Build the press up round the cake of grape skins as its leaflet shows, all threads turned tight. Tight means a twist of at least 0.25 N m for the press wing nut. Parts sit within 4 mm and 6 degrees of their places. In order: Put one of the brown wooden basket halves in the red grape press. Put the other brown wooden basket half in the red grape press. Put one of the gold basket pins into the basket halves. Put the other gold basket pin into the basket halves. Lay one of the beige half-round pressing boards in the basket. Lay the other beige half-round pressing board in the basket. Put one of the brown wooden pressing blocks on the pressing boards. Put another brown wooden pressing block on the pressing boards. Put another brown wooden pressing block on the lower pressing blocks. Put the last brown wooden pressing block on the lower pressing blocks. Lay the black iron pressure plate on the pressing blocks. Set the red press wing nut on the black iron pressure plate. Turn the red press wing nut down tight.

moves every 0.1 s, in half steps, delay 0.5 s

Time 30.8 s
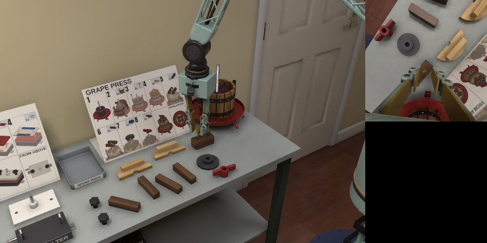C534 R511710549501600500412501547035e561521531

hold
hold
hold
R500486500
R500468500
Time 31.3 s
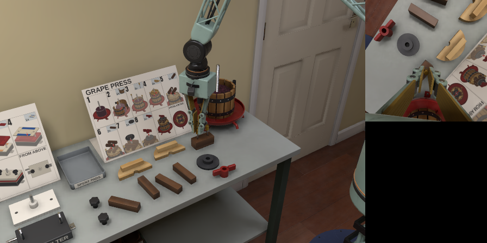C534 R511710549500600499412500547013e561521532

R502442501
R499422506500496500500
R501414525501478498500
R504418547501458498500
R504434564499442497500
R504444573499434497500
R504452578501430498500
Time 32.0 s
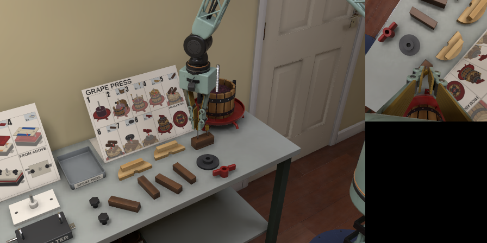C534 R511701549499600500412499547013e568512529

R506452577503430499500
R506450577504430500500
R505450576504430500500
R505456576503432499500
R505470572503438499500
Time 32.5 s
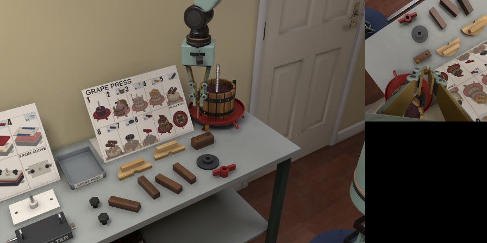C534 R512682564500600499400500500013e579504536

R505486558503450499500
R503502539503468499500
R500510522503482499500
hold
hold
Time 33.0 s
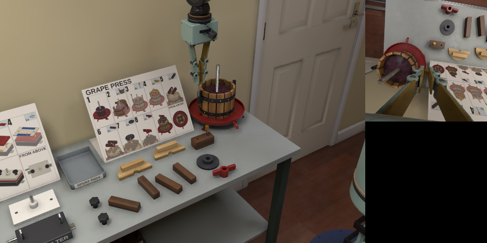C534 R513669585499600500422500438013e587501544

hold
hold
R500508500
R497518501
R497524501
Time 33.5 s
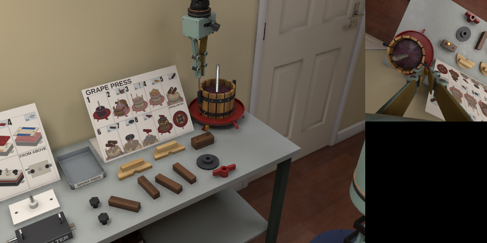C534 R514669593500600500437500422013e586503547

R500526500
R500536500502500501500
R500546500
R500548500
R500542500
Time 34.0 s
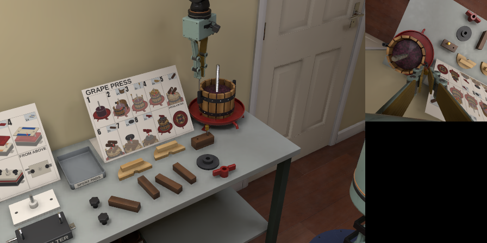C534 R514671593500600501437501422013e585504548

R500532500
R501520498
R501508498
hold
hold
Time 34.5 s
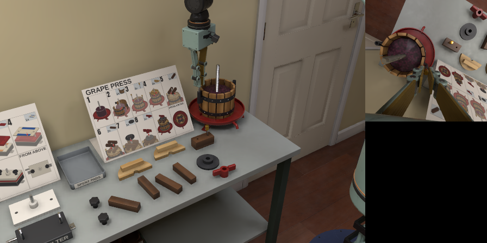C534 R514682593500600501437501422013e580510551

R502500501500500500520
hold
hold
hold
hold
hold
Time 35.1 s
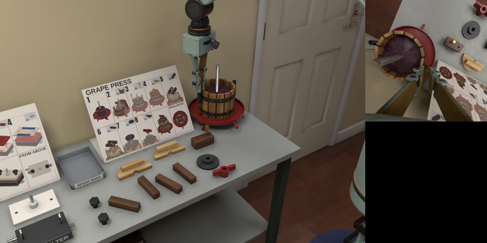C534 R514686593500600501437501422013e579511551

R498498499
R498488499
R501472498
R503456490500504500500
R504452478500510500500
R510472458498520499500
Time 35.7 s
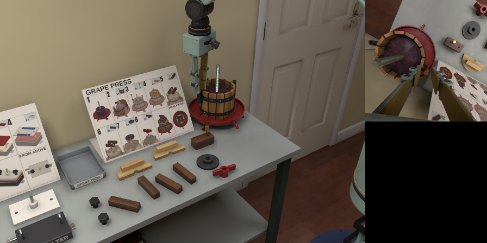C534 R514686593500600501437501422034e579511551

R512500444498528499500
R513526437498532499500
R512538435498534499500
R513546437498534499500
R513550437498534499500
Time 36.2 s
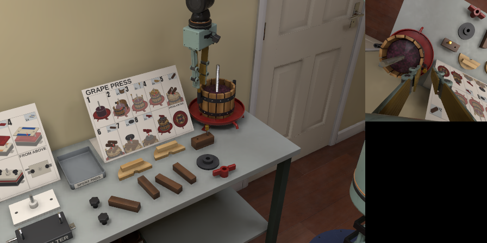C534 R515677589499600502433501426034e583504546

R512552439496534498500
R512548441496532500500
R512544445497530501500
R512538453497526501500
R505528467497518501500
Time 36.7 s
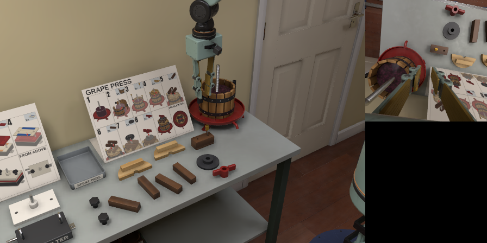C534 R518686572500600501413501451034e579506539

R505516480498510499500
R503504490498504499500
hold
R499500502
hold
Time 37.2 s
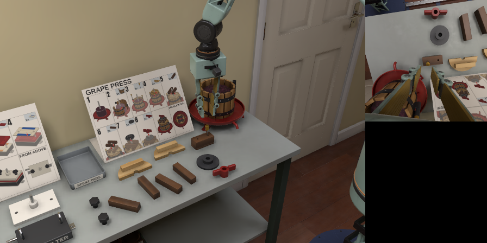C534 R521698557500600500403500477034e572510535

hold
hold
R500510500
R498524499502502501500
R498540499
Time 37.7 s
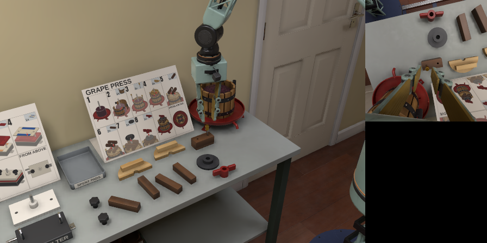C534 R522699555501600500402501480034e571510535

R501546498
R500540500
R500524500
R500510500
hold
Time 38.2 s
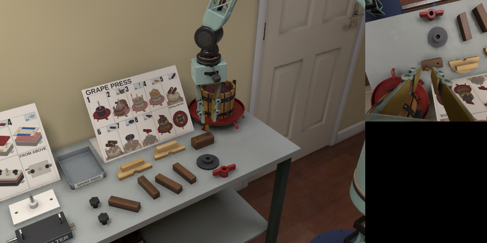C534 R521703555500600500402500481034e569514535

hold
R500500500499500502467
hold
hold
hold
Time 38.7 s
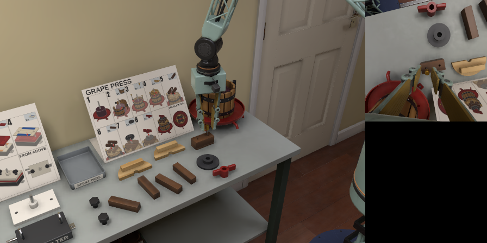C534 R521710555500600500402500481034e565518537

hold
hold
hold
hold
R500486500
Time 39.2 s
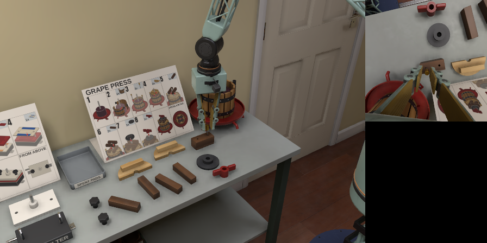C534 R521710555500600500402500481014e565518537

R500468500
R500440500
R503422504
R513412520
R520414537
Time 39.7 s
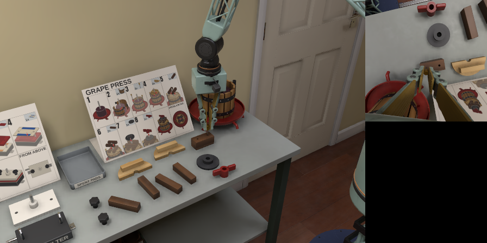C534 R521709555500600500402499481013e566517537

R529424555499500497500
R535432564
R537436570501500498500
R537434570
R537436570
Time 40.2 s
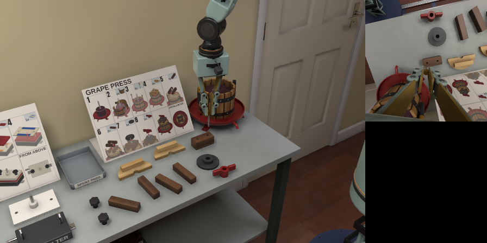C534 R524689559499600500402499481013e580503534

R538440572
R539446578504500497500
R542454581
R543464584
R544476587
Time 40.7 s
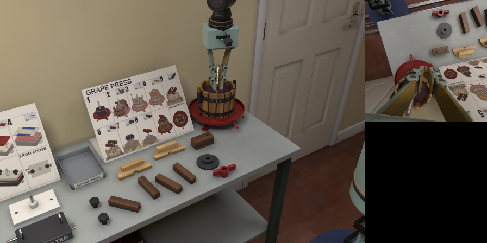C534 R534670577498600500402498481013e596492540

R545502585
R544526582
R538542572504500500500
R531542558
R521534539
